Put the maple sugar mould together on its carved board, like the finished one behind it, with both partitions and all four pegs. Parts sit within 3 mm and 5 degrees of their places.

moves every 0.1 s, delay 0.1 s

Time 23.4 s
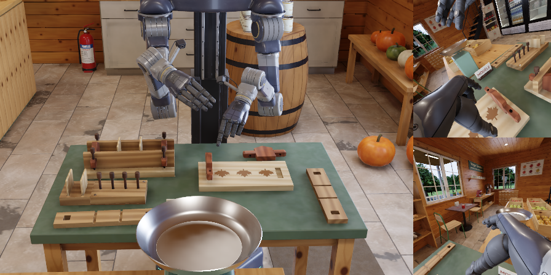C525 R501639611575565487513466407096t515488623i521606624m504606625r487607622l472604602e461676691 L516687645474596488534520592063t515506624i515401625m506456574r490460566l479460559e562689734

L520506526491512490500
L520507527491513490500
L521508527492513490500
L522509527492513490500
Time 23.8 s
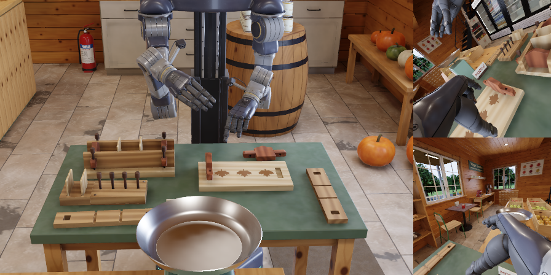C525 R501639611575565487513466407096t515488623i521606624m504606625r487607622l472604602e461676691 L524689654484597480551526582063t515506624i515401626m506456574r490460566l479460559e554688749

L522509528491513489500
L522510528491513489500e485486532
L522511527492513490500e488486528
L522511527492513490500
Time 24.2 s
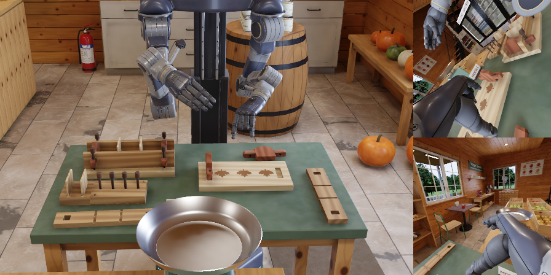C525 R501639611575564487513466407096t515488623i521606624m504606625r487607622l472604602e461676691 L535694667495595468571526565063t515506624i515401626m506456574r490460566l479460559e543680768

L521511526491513489500e493484524
L519511524491513489500e500486523
L518511522492513490500e501487519
L517512521492513490500e505487518
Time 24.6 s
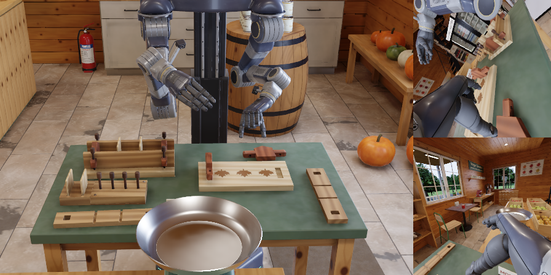C525 R501639611575564487513466407096t515488623i521606624m504606625r487607622l472604602e461676691 L543698676501591458584522549063t515506624i515401626m506456574r490460566l479460559e540675776

L516512519491513489500e508488518
L514511517491513489500
L512510514492513490500
L509510510492512490500
